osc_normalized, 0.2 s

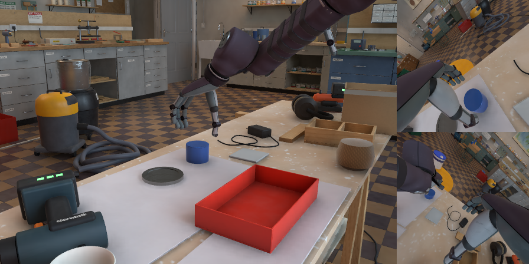R 628 -37 1031, 0 0 -100, 100 0 0, 114, tips 15 -24 137, 21 109 141, 4 109 141, -13 110 136, -28 111 118. L 847 146 826, 5 0 -100, -100 6 -5, 89, tips 15 9 139, 21 -94 140, 4 -95 141, -12 -95 136, -27 -97 121. Camera 316 936 1084, 54 -80 -27, -83 -56 1

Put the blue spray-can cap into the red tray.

[0.000, 0.000, 0.000, 0.000, 0.000, 0.000, -1.00, 0.000, 0.000, 0.000, 0.000, 0.000, 0.000, 0.000, 0.000, 0.000, 0.000, 0.000, 0.000, 0.000, 0.000, 0.000, 0.001, 0.001, -0.160, 0.000, 0.000, 0.000, -0.45, 0.001, -0.003, -0.005, 0.000, 0.014, 0.000, 0.000, 0.007, 0.000, 0.000, 0.000, 0.000, 0.000, 0.000, 0.000]
